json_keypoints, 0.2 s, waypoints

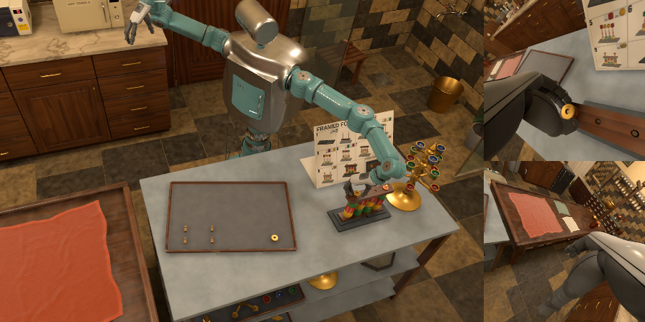R 445 -363 1315, 0 0 -100, 100 0 0, 96, tips 15 -12 123, 21 106 124, 4 106 125. L 266 691 994, -5 13 -99, -34 93 14, 31, tips 15 -23 124, 24 -68 125, 6 -70 125. Base. Camera 1384 906 2281, -54 -39 -75, -64 76 7
{"right": {"points": [444.7, -363.0, 1434.8, 386.7, -363.0, 1314.8, 502.7, -362.9, 1314.8], "thumb": [15.0, -12.0, 123.1], "index": [21.2, 105.6, 124.3], "middle": [4.0, 106.3, 125.3]}, "left": {"points": [271.9, 675.8, 1112.4, 257.3, 714.7, 997.0, 274.7, 667.7, 990.1], "thumb": [14.8, -23.5, 124.2], "index": [23.9, -68.4, 125.0], "middle": [6.1, -69.7, 125.5]}, "base": [0.0, 0.0, 0.000]}

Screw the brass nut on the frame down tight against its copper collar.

{"left": {"points": [272.7, 676.2, 1112.4, 256.0, 714.3, 997.0, 275.9, 668.2, 990.0], "thumb": [14.7, -24.1, 124.5], "index": [23.9, -69.2, 125.0], "middle": [6.1, -70.1, 125.5]}}
